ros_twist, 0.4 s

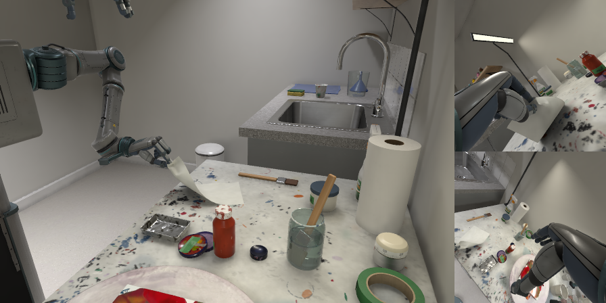R 416 120 519, 0 0 -100, 92 38 0, 93, tips 15 -10 122, 21 103 119, 4 105 123, -13 105 119, -28 101 98. L 363 343 105, 73 20 -66, -63 -19 -76, 0, tips 14 -42 122, 18 -53 120, 7 -33 71, -8 -29 64, -17 -31 57. Camera 916 -322 476, -43 82 -37, 89 46 -2

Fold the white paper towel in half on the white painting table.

right_twist: {linear: {x: 0.000, y: 0.000, z: 0.000}, angular: {x: 0.00, y: 0.00, z: 0.00}}
right_gripper: {position: 0.093}
right_thumb: {thumb_x: 0.000, thumb_y: 0.000, thumb_z: 0.000}
right_index: {index_x: 0.000, index_y: 0.000, index_z: 0.000}
right_middle: {middle_x: 0.000, middle_y: 0.000, middle_z: 0.000}
right_ring: {ring_x: 0.000, ring_y: 0.000, ring_z: 0.000}
right_little: {little_x: 0.000, little_y: 0.000, little_z: 0.000}
left_twist: {linear: {x: 0.001, y: 0.000, z: 0.001}, angular: {x: 0.00, y: 0.00, z: 0.00}}
left_gripper: {position: 0.000}
left_thumb: {thumb_x: 0.000, thumb_y: 0.000, thumb_z: 0.000}
left_index: {index_x: 0.000, index_y: 0.000, index_z: 0.000}
left_middle: {middle_x: 0.000, middle_y: 0.000, middle_z: 0.000}
left_ring: {ring_x: 0.000, ring_y: 0.000, ring_z: 0.000}
left_little: {little_x: 0.000, little_y: 0.000, little_z: 0.000}
